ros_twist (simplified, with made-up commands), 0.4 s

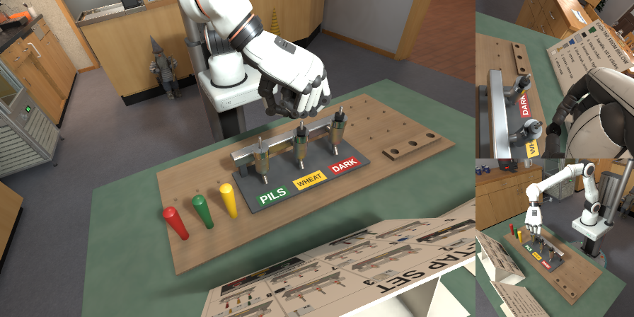R 652 -28 204, 1 1 -100, 63 77 1, 6, tips 24 47 154, 26 84 156, 9 64 89, -14 60 80, -31 59 73. Base. Camera 1019 -261 518, -69 16 -70, 36 92 -14

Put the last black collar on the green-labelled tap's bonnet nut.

twist: {linear: {x: -0.001, y: -0.144, z: 0.004}, angular: {x: -0.01, y: 0.01, z: 0.00}}
gripper: {position: 0.000}
thumb: {thumb_x: 0.000, thumb_y: 0.000, thumb_z: 0.000}
index: {index_x: 0.000, index_y: 0.000, index_z: 0.000}
middle: {middle_x: 0.000, middle_y: 0.000, middle_z: 0.000}
ring: {ring_x: 0.000, ring_y: 0.000, ring_z: 0.000}
little: {little_x: 0.000, little_y: 0.000, little_z: 0.000}
cmd_vel: {linear: {x: 0.000, y: 0.000}, angular: {z: 0.000}}
